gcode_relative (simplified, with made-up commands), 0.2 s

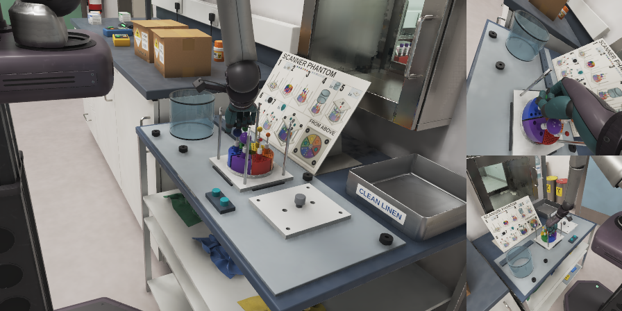R 474 60 891, 2 2 -100, 47 88 3, 0, tips 35 65 102, 21 42 64, 5 40 68, -10 38 59, -22 38 55. Base. Camera 48 -814 1317, 39 81 -44, 91 -41 6

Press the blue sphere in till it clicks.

G91 G1 X0.3 Y-9.8 Z7.7 A-0.3 B0.1 C1.0 S0.0
